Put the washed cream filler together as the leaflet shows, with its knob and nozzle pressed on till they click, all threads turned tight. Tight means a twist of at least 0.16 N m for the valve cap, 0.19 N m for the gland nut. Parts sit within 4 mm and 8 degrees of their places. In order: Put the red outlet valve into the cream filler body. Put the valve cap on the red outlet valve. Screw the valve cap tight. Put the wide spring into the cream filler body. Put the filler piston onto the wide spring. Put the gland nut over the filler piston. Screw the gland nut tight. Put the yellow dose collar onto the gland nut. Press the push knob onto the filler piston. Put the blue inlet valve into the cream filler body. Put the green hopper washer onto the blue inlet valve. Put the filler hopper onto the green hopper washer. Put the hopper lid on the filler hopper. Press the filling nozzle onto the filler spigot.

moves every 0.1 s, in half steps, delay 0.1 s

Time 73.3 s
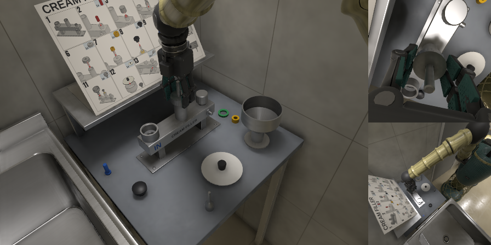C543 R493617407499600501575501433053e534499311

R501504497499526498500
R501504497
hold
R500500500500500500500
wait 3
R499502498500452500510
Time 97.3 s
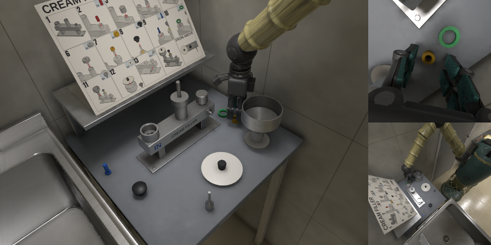C543 R539652425500600500530500595047e590508359

R500528500
R500514500
R499504498
hold
R499498498500500500476
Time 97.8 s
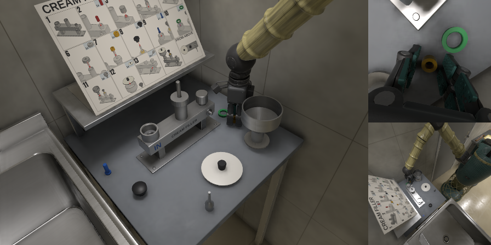C543 R539658425500600500530500595042e588511361

hold
hold
R500500500
hold
hold
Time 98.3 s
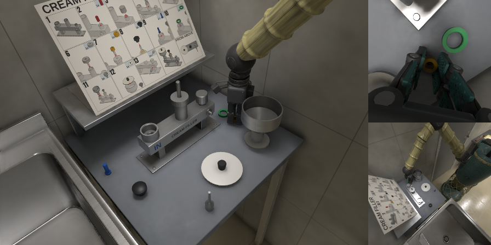C543 R539658425500600500530500595023e588511361

R499500498500500500494
R499494498
R499464498500506500500
R497428497500514500500
R488402489500520500500
R477394483500526500500e500446445
R467396478499528498500e490448440
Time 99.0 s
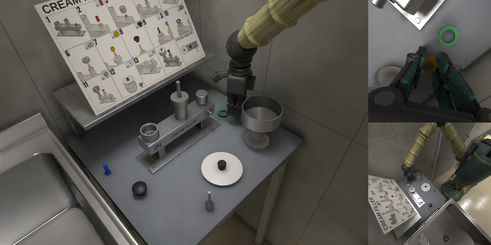C543 R538645424500600500539500592022e590504355

R461400473499530498500
R453406468500530500500
R447410464500530500500
R440416462499528498500
R434420462497528499500
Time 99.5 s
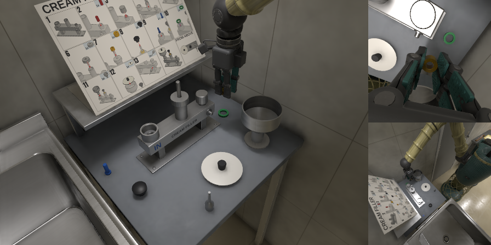C543 R527619416500600501562500578022e584491337

R427426460498530501500
R423432461500530500500
R415442464500528500500
R410452474500528500500
R421476492498524501500
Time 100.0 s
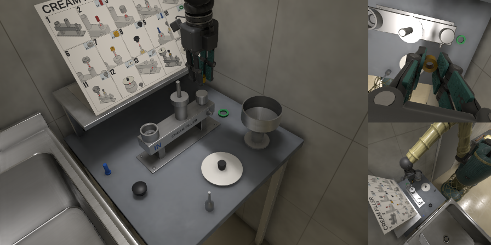C543 R507600406500600500581500558022e570486321

R436498505498518501500
R465506510501510502500
R489502504501504502500
hold
R501498497
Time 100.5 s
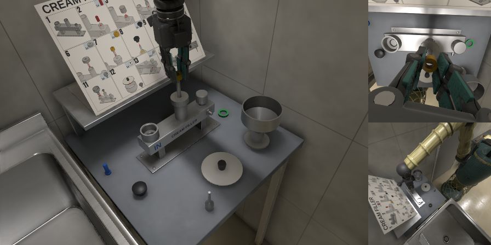C543 R493597407500600500589500546022e559489320

hold
hold
R500500500
R503500501
hold
